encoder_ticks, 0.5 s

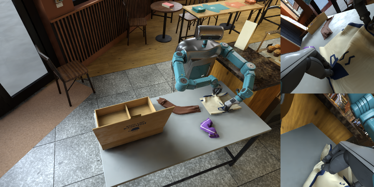R joints 93 26 -94 117 73 -50 9, 395 38 48, 0 0 -100, 8 100 0, 1, tips 14 33 124, 21 47 125, 4 50 126. L joints 91 19 -90 66 111 -58 -56, 575 22 16, 0 0 -100, 5 100 0, 0, tips 14 -35 125, 20 -48 125, 6 -48 125. Torso joints 198. Base. Camera 1227 -977 1162, -67 22 -70, 33 95 -2
3110,2342,980,3380,2877,1478,2148,1,14,33,124,21,47,125,4,50,126,3087,2262,1027,2800,3314,1387,1411,0,14,-35,125,20,-48,125,6,-48,125,198,0,0,2048

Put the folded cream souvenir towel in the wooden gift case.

3110,2342,979,3380,2877,1478,2148,0,18,59,114,19,32,118,5,41,121,3106,2266,1009,2807,3333,1391,1414,0,18,-64,113,19,-33,117,5,-39,121,198,0,0,2048
